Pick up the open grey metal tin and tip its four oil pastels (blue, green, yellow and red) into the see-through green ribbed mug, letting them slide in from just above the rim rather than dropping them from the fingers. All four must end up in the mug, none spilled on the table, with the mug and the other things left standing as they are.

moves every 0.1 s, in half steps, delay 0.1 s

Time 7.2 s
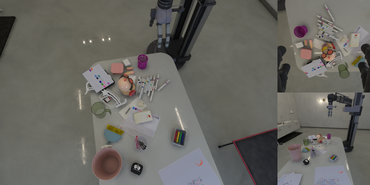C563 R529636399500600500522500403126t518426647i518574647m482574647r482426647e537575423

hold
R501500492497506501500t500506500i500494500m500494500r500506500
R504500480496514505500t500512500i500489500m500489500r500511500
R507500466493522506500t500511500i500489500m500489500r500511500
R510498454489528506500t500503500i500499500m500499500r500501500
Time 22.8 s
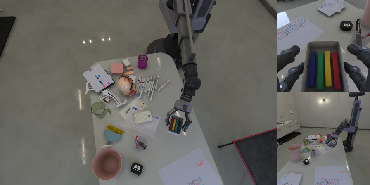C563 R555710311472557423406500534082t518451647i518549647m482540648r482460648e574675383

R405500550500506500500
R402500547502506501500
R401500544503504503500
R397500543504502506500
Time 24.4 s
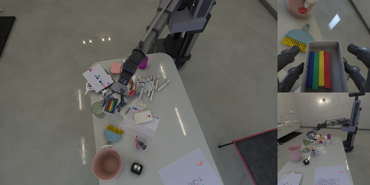C563 R466711335456559432414451513082t518451647i518549647m482540648r482460648e507675399

R397500494518486526500
R408500494518484526500
R433500495519482527500
R462498498520482525500
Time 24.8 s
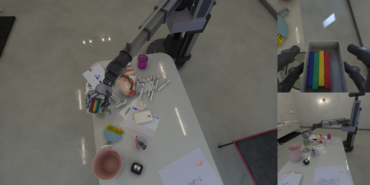C563 R444712334452559435425434496082t518451647i518549647m482540648r482460648e488675396

R484500502520480525500
R492500503520478525500
R497500501518480524500
R500500500518480524500
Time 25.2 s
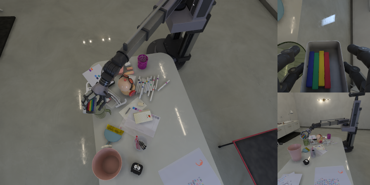C563 R441711334451559436443423473082t518451647i518549647m482540648r482460648e484675395

R500500500515482521500
R499500502513486516500
R499500502507492509500
hold
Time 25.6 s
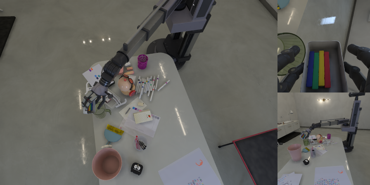C563 R441711335450559437456420460082t518451647i518549647m482540648r482460648e484675395

hold
R500500500504494506500
R500500500510488513500
R498500499514484519500
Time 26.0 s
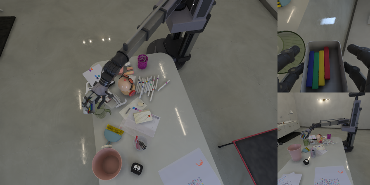C563 R441711335450559436461419455082t518451647i518549647m482540648r482460648e484675395

R498500499517480522500
R498500499519478523500
R497500501518478524500
R498500499518476524500
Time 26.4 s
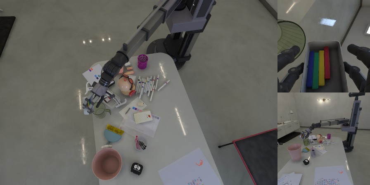C563 R440712334450559437481421441082t518451647i518549647m482540648r482460648e484675395

R498500499519476523500
R501502498519478523500
R503500499519478523500
R503500499516476524500
